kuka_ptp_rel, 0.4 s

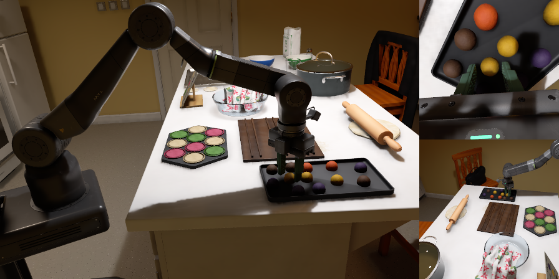R joints 24 58 52 0 70 -39, 638 -325 28, 0 0 -100, 27 -96 0, 42. Torso joints 441. Base. Camera 151 -953 503, 35 84 -42, 91 -42 -7

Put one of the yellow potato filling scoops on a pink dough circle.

PTP_REL {A1 0.00, A2 0.69, A3 -0.06, A4 0.04, A5 -0.52, A6 -0.02}
GRIP(36.0)
